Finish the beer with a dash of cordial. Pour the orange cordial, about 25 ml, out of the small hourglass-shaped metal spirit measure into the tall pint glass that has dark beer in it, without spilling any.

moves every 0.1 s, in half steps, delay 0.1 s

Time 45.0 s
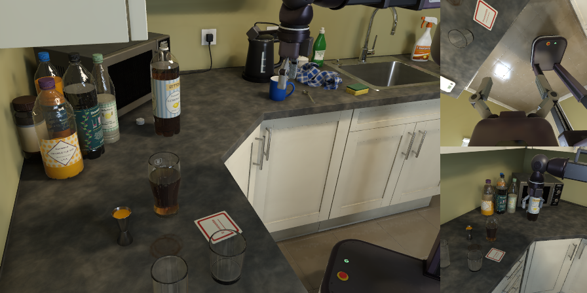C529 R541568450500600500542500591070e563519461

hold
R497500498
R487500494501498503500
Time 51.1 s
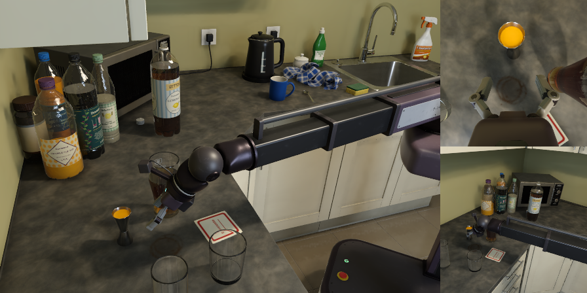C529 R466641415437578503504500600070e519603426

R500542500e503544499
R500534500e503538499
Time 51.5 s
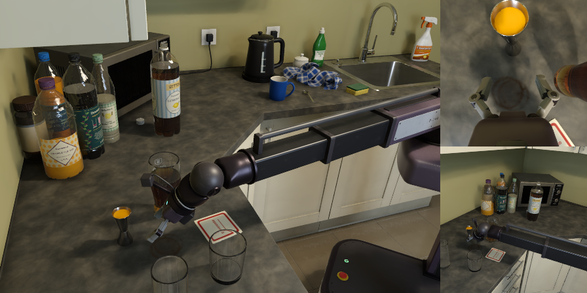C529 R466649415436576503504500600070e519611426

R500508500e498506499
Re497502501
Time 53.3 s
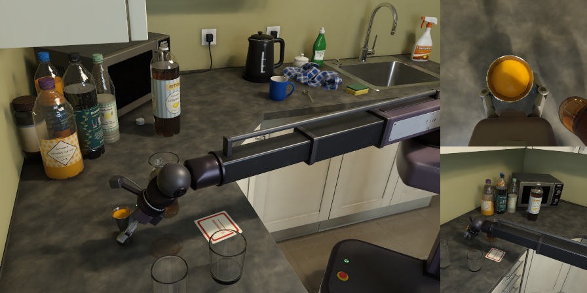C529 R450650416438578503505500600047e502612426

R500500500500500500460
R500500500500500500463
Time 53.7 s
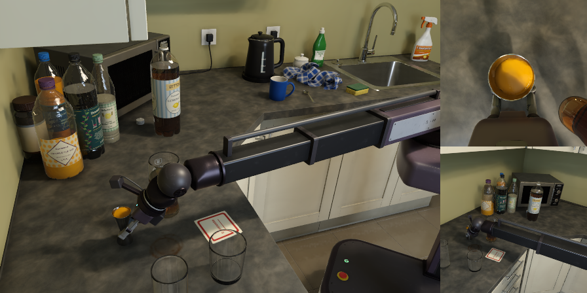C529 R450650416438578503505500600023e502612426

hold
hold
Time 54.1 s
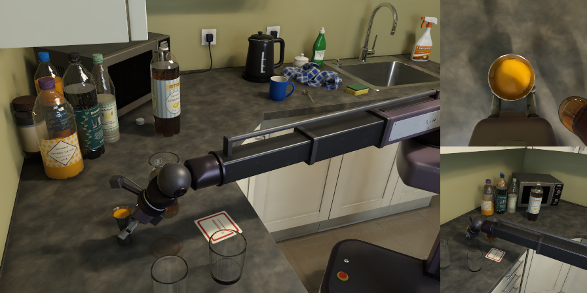C529 R450650416438578503505500600023e502612426

R500498500
R500490500e500490500
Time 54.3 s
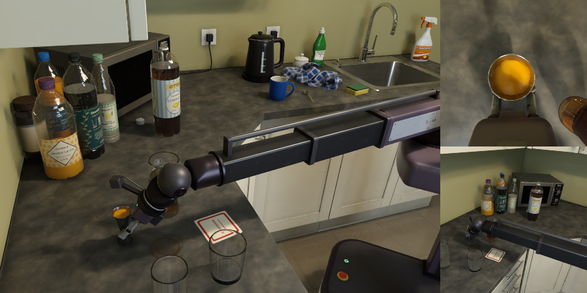C529 R450650416438578503505500600023e502612426

R500478500e500478500
R500464500e500466500
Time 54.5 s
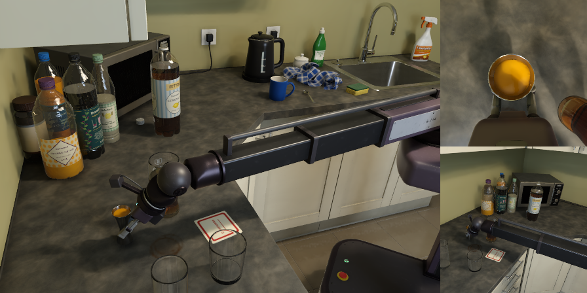C529 R450648416438578503505500600023e502610426

R500454500e502458501
R500446500e504456501
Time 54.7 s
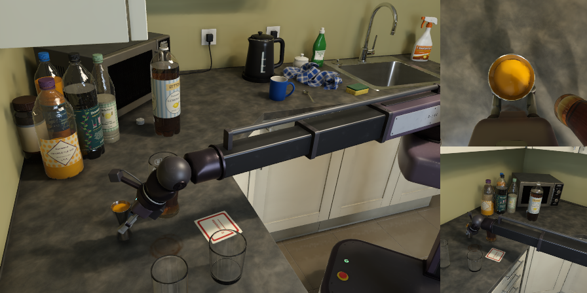C529 R450643416438578503505500600023e502605426

R500440500e507456500
R500446500e504456501
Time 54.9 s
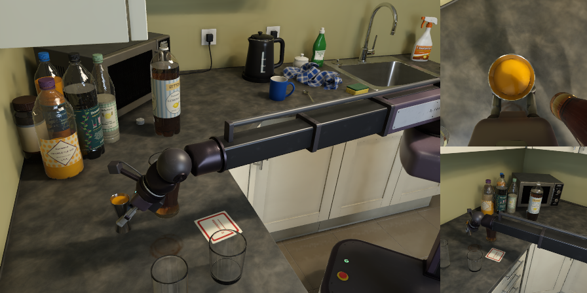C529 R450638416436577503505500600023e503600426

R500446500e502456501
R499448502e502458501
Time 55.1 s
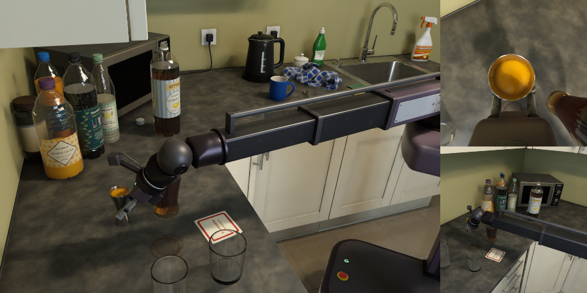C529 R450633416436577503505500600023e503595426

R500446500e502456501
R500448500e502456501
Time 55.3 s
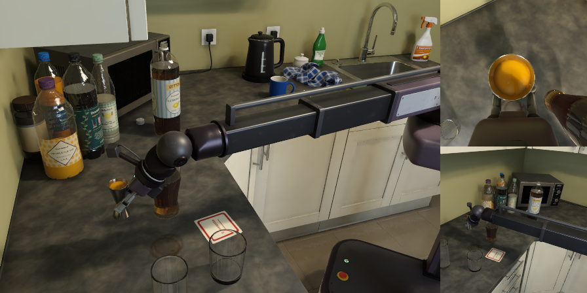C529 R450628416436577503505500600023e503590426

R500446500e502456501
R502446501e502456501
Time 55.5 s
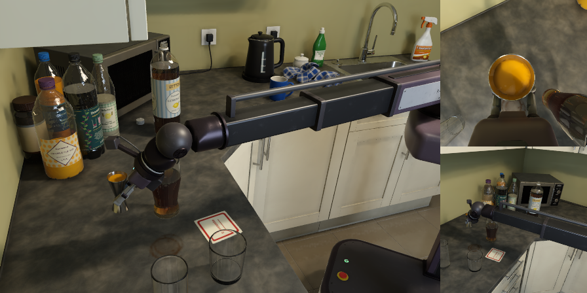C529 R450623416436577503505500600023e503585426

R502448501e502456501
R500448500e500456500
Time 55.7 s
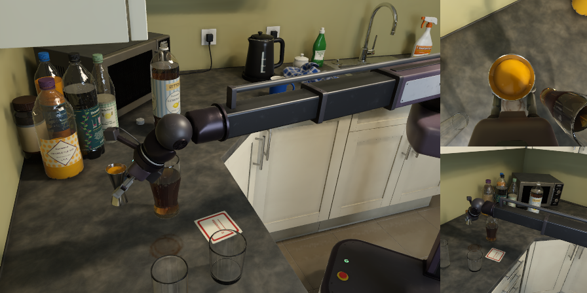C529 R450618416436577503505500600023e503580426

R499446502e500456500
R500450500e500456500
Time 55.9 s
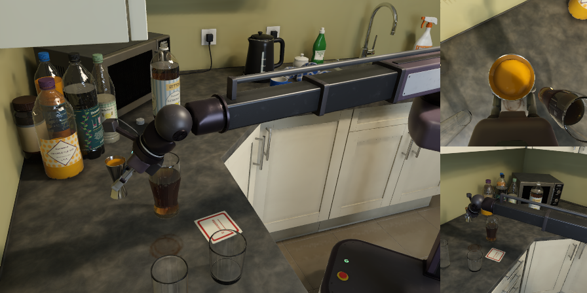C529 R450613416436577503505500600023e503575426

R500458500e496456499
R500470500e494468501
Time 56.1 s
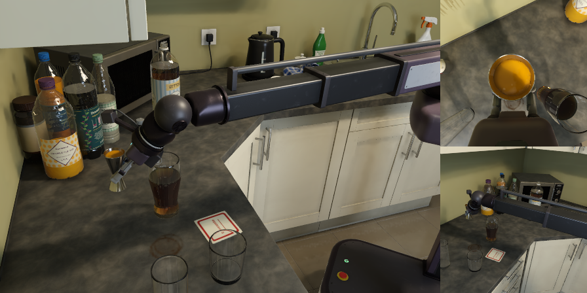C529 R450608416437578503505500600023e502570426

hold
hold
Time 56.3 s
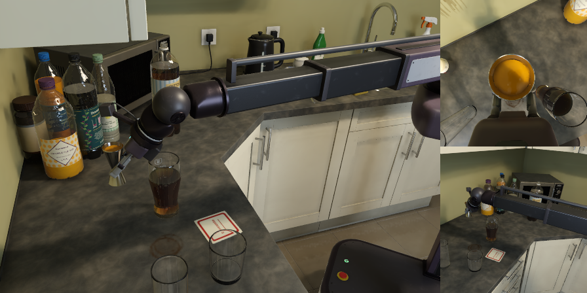C529 R450606416438578503505500600023e502568426

hold
hold
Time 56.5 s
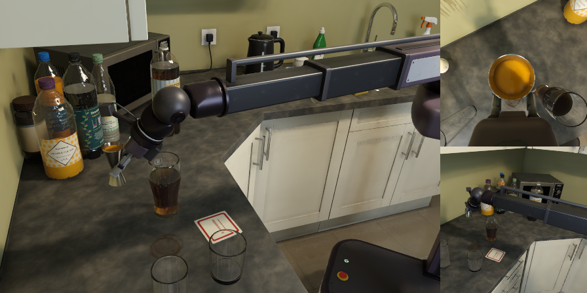C529 R450607416438578503505500600023e502569426

R500498500
hold
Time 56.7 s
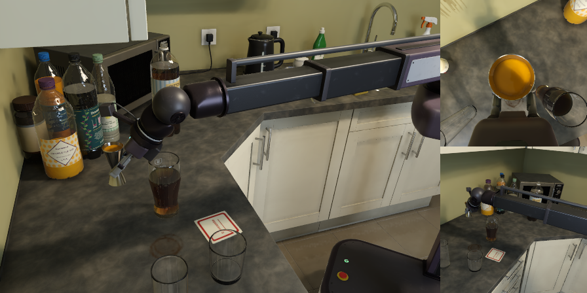C529 R450607416438578503505500600023e502569426

R506498499
R510496500501502503500
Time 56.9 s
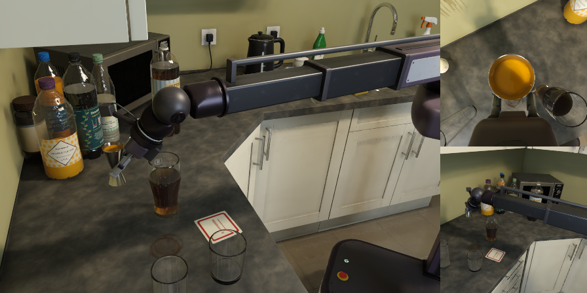C529 R450607416438578503505500600023e503569426

R523496501499508502500
R535498505500514500500
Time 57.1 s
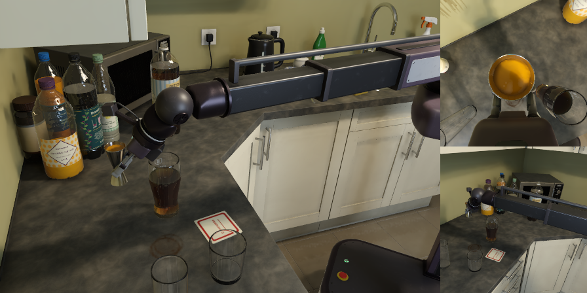C529 R452606416437578505508500600023e505569425

R552498506500520500500
R566500509501526498500
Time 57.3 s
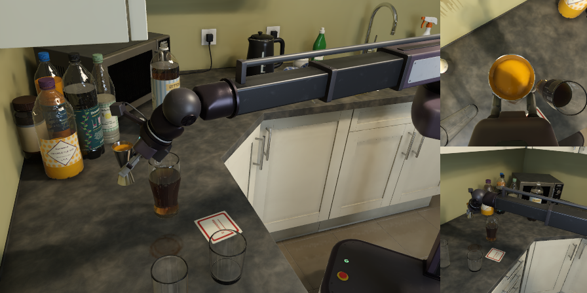C529 R458606417437577509515500599023e510569424

R576500513501534498500
R579498515500542500500
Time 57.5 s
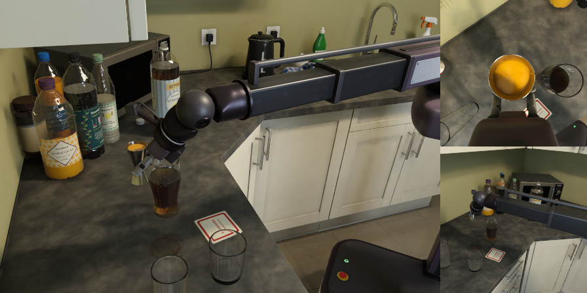C529 R466606418439578517527500596023e517569422

R576500513498544499500
R566500514498546499500
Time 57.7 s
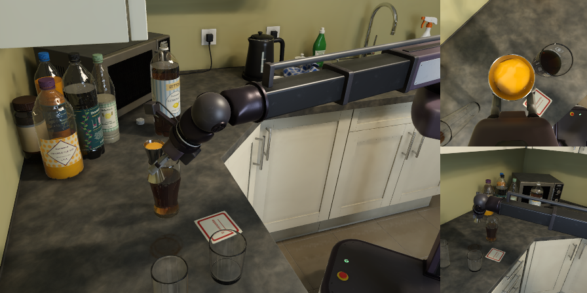C529 R475606420443578527543500590023e524569420

R551500518501546498500
R539500517501544498500
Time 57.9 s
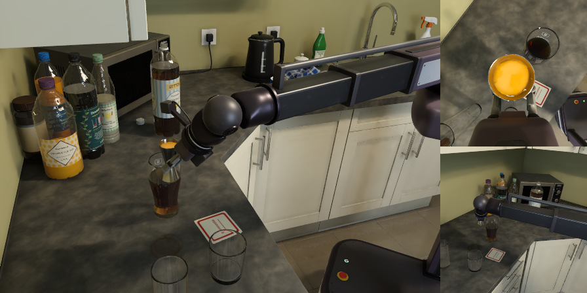C529 R481606422448578536558500581023e527569417

R523500516500540500500
R511498515500536500500
